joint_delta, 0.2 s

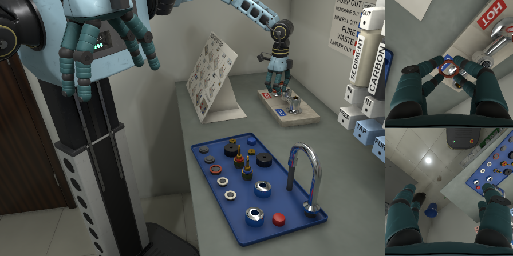R joints -22 134 47 119 -47 83 143, 366 -187 445, 0 0 -100, 0 100 0, 112, tips 19 -66 131, 19 66 131, -19 66 131, -19 -66 131. L joints 56 98 -89 92 -85 57 77, 311 572 117, -1 -1 -100, 9 100 -1, 15, tips 19 15 130, 19 -16 131, -19 -17 130, -19 17 130. Torso joints 829. Base. Camera 717 -435 586, -56 66 -51, 79 61 -7

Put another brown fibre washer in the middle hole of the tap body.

L493459514366552518735485t500495498i500509496m500508497r500492497 B500500500
